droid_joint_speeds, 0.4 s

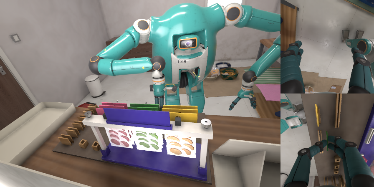R joints 58 63 -62 134 64 -90 96, 327 -196 838, 8 -3 -100, 96 -26 9, 0, tips 0 -8 145, 12 8 146, -12 7 146. L joints 26 75 -92 116 -161 42 -7, 117 364 589, 0 0 -100, -1 -100 0, 126, tips 0 75 145, 12 -74 147, -12 -74 147. Torso joints 474. Base. Camera 909 -218 1298, -85 -10 -52, -1 98 -18

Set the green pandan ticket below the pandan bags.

[0.16, 0.02, -0.08, -0.29, -0.43, 0.03, -0.15, 1.00, 0.000, 0.000, 0.000, 0.000, 0.000, 0.000, 0.000, 0.000, 0.000, 0.00, 0.00, 0.00, 0.00, 0.00, 0.00, 0.00, 0.00, 0.000, 0.000, 0.000, 0.000, 0.000, 0.000, 0.000, 0.000, 0.000, 0.000, 0.000, 0.000, 0.000]
